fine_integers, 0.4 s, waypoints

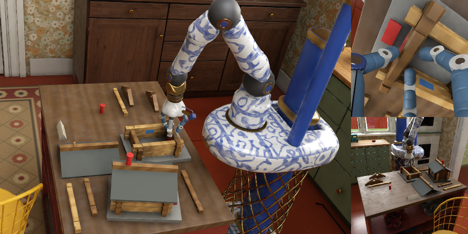R 304 -107 93, -9 1 -100, 100 1 -9, 31, tips 0 -25 147, 19 12 146, -19 12 146. Base. Camera 878 1086 1077, -36 -74 -57, -93 32 17
30364,-10657,9278,-21631,-21798,889,3080,0,-2475,14664,1911,1207,14612,-1933,1219,14592,0,0,0

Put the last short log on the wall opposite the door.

34759,-8126,12850,-18615,-24467,665,3817,0,-2692,14678,2312,1376,14679,-2295,1328,14615,-11,3,0
